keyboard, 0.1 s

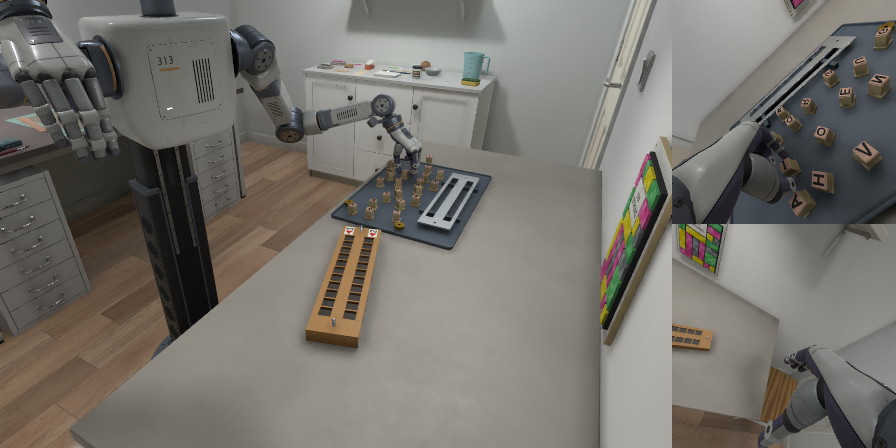R -311 172 511, 0 100 0, 73 0 -69, 96, tips 15 -12 123, 21 106 124, 4 106 125, -13 107 122, -28 104 102. L 232 544 1278, 0 100 0, -82 0 57, 15, tips 15 -26 125, 15 -68 125, 7 -44 74, -10 -40 66, -21 -39 59. Base. Camera 1434, 0 50 86, 100 -1 0

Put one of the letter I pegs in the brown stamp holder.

L> x6 thumb 0 -7 -1 index 0 4 0
